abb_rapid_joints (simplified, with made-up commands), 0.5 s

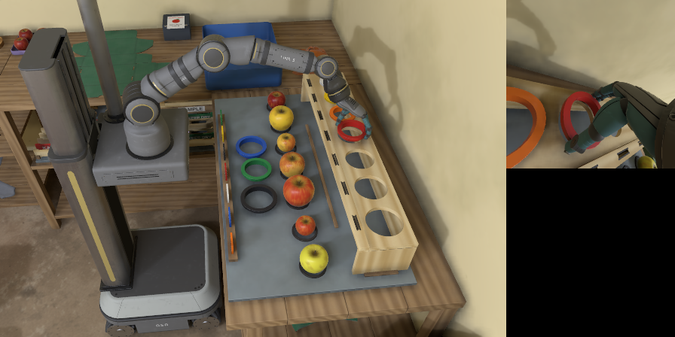R joints -8 51 -19 55 -12 45 45, 684 -75 147, 2 -1 -100, 77 -64 3, 81, tips 13 -11 102, 18 86 105, 4 85 106. Torso joints 512. Base. Camera 281 -1105 1028, 7 71 -70, 100 -10 0
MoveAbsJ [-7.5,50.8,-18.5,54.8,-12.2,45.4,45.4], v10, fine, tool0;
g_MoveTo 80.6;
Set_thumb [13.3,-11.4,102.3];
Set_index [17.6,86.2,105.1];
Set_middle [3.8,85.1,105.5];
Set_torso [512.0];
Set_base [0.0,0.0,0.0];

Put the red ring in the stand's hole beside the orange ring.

MoveAbsJ [-8.4,50.9,-19.2,55.6,-13.0,45.3,46.0], v10, fine, tool0;
g_MoveTo 69.7;
Set_thumb [11.3,-4.5,103.3];
Set_index [17.5,78.7,106.9];
Set_middle [4.2,78.9,105.9];
Set_base [0.2,0.1,0.0];
